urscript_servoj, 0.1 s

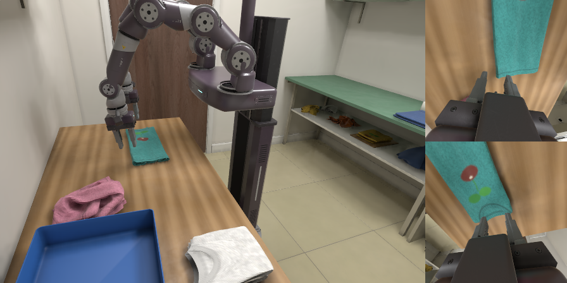R joints 1 39 30 95 3 22 -80, 400 -190 863, -13 2 -99, 97 -23 -13, 40. L joints -15 49 23 84 2 33 -91, 440 84 862, -15 2 -99, -96 23 15, 40. Torso joints 769. Base. Camera 464 991 1326, -34 -82 -45, -93 35 5
servoj([0.0136, 0.6870, 0.5323, 1.6563, 0.0492, 0.3917, -1.3999]) # right
rq_move(147) # right
servoj([-0.2578, 0.8480, 0.3993, 1.4642, 0.0395, 0.5760, -1.5808]) # left
rq_move(147) # left
set_torso([0.769])
set_base([0.000, 0.000, 0.0000])

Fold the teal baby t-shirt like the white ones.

servoj([-0.0081, 0.6214, 0.5878, 1.7504, 0.1103, 0.2786, -1.2907]) # right
servoj([-0.2893, 0.8515, 0.3994, 1.4543, 0.0495, 0.5696, -1.7081]) # left
set_base([0.000, 0.000, -0.0002])
